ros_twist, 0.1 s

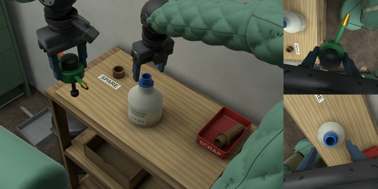R 633 118 217, 6 13 -99, 93 -37 0, 77. L 408 196 334, 0 0 -100, -98 22 0, 61. Camera 18 -301 847, 58 42 -70, 61 -79 3

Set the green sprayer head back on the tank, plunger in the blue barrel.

right_twist: {linear: {x: -0.033, y: -0.110, z: -0.048}, angular: {x: 0.99, y: -0.41, z: 0.00}}
right_gripper: {position: 0.090}
left_twist: {linear: {x: 0.155, y: -0.053, z: -0.014}, angular: {x: 0.00, y: 0.00, z: 0.00}}
left_gripper: {position: 0.051}
